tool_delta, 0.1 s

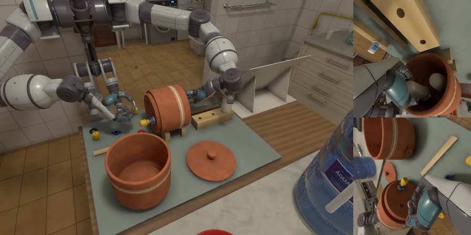R -174 501 683, 90 0 43, 22 86 -46, 11, tips 24 35 133, 27 78 136, 9 55 82. L 20 500 744, -95 -12 -30, 27 -80 -54, 41, tips 21 -28 153, 30 -88 154, 5 -90 154. Base. Camera 656, 1 64 77, 100 -2 0

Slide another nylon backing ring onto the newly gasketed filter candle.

R500500500500500500489t500503499i501496498m500500500 L500500503500500500485t501474493i499516496m500510497 B500500500
